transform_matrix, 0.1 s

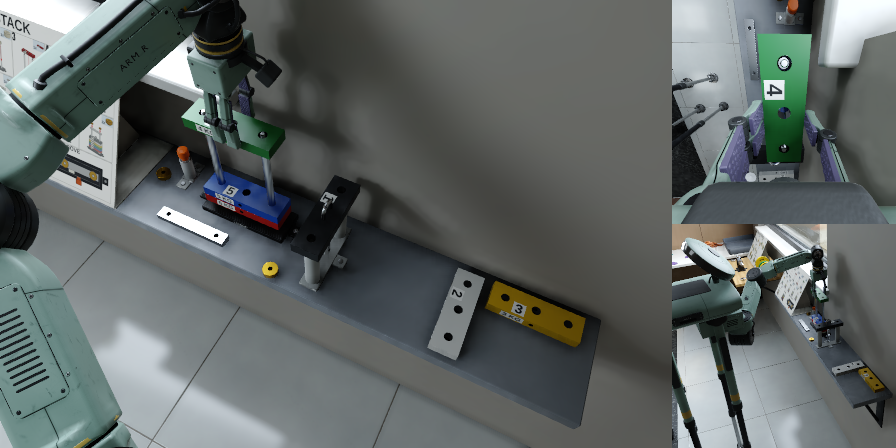R 761 131 253, 5 1 -100, 99 -15 4, 50. Base. Camera 262 -176 806, 54 15 -83, 30 -95 2
matrix: 0.145 0.988 0.047 0.761 0.989 -0.146 0.012 0.131 0.018 0.044 -0.999 0.253; gripper: 0.050
base: 0.000 0.000 0.000

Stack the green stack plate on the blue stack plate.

matrix: 0.146 0.988 0.048 0.760 0.989 -0.147 0.015 0.131 0.022 0.046 -0.999 0.257; gripper: 0.039
